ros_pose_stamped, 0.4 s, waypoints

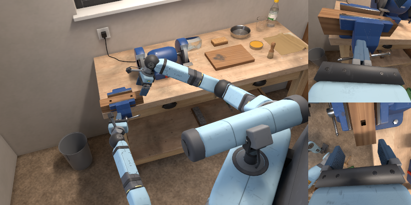R 729 -379 165, 30 30 -90, 71 -71 0, 82. L 768 -201 88, 54 -84 -8, -84 -54 0, 0. Camera 32 488 1123, 42 -58 -70, -86 -51 -9
right_pose: {position: {x: 0.7288, y: -0.3788, z: 0.1648}, orientation: {x: -0.901, y: -0.374, z: -0.202, w: 0.084}}
right_gripper: {position: 0.0820}
left_pose: {position: {x: 0.7681, y: -0.2009, z: 0.0878}, orientation: {x: 0.647, y: -0.351, z: 0.594, w: 0.324}}
left_gripper: {position: 0.0000}

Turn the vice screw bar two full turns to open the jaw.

right_pose: {position: {x: 0.7287, y: -0.3791, z: 0.1649}, orientation: {x: -0.901, y: -0.374, z: -0.202, w: 0.084}}
left_pose: {position: {x: 0.7807, y: -0.1947, z: 0.0214}, orientation: {x: 0.648, y: -0.350, z: 0.594, w: 0.323}}
left_gripper: {position: 0.0003}
